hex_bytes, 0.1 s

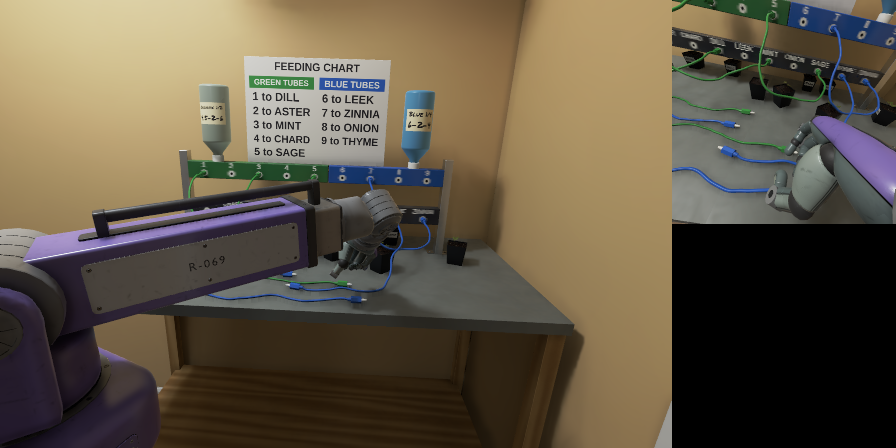R 13 334 742, -43 90 9, 27 4 96, 8, tips 17 28 104, 18 67 105, 6 36 87, -8 32 78, -18 32 70. Base. Camera 402, 1 28 96, 100 -3 0

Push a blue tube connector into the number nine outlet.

8057F97FD800800800E9F8008008008008008008008008008008008008008008008068FC7FD
